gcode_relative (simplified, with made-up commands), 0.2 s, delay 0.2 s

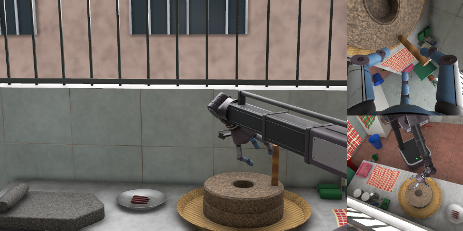R 805 -339 251, -13 -63 -77, -15 -75 64, 74, tips 0 -45 147, 39 22 146, -39 22 146. Camera -517 1076 834, 77 -60 -22, -62 -79 -1

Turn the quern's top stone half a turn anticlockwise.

G91 G1 X0.0 Y0.0 Z-9.4
